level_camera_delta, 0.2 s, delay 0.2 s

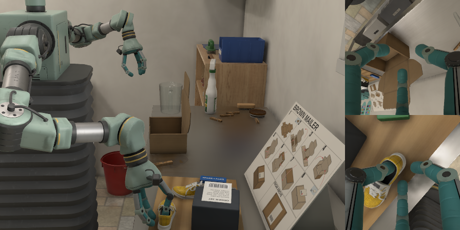R -33 567 927, 32 93 -16, -95 32 -2, 29, tips 0 -22 146, 20 12 147, -20 11 147. L -148 361 1791, 26 94 -23, 23 17 96, 46, tips 0 31 147, 27 -15 146, -27 -16 147. Base. Camera 1487, 1 30 95, 100 -2 0

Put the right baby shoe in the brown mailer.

R501500501500500500499i500500500m500500500 L500500500500500500499t500500500i500500500m500500500 B500500500
